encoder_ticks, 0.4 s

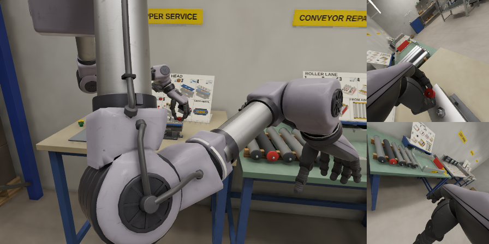R joints -15 22 125 14 -71 13, 400 -340 166, 0 0 -100, 100 0 0, 96, tips 15 -12 123, 26 105 124, 5 106 125, -16 106 122, -40 102 103. L joints -4 30 104 53 -69 -42, 434 348 103, 1 1 -100, -70 72 1, 19, tips 15 -30 124, 22 -65 125, 5 -63 125, -12 -42 56, -28 -40 51. Torso joints 633. Base. Camera -66 -555 444, 47 82 -33, 87 -49 2
1876,2297,3467,2211,1242,2193,96,15,-12,123,26,105,124,5,106,125,-16,106,122,-40,102,103,2007,2390,3226,2656,1258,1570,19,15,-30,124,22,-65,125,5,-63,125,-12,-42,56,-28,-40,51,633,0,0,2048

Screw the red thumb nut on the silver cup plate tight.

1876,2297,3467,2211,1242,2193,96,15,-12,123,26,105,124,5,106,125,-16,106,122,-40,102,103,2218,2341,3003,2762,871,999,4,15,-36,123,22,-61,124,5,-60,124,-12,-42,56,-27,-40,51,632,0,0,2048
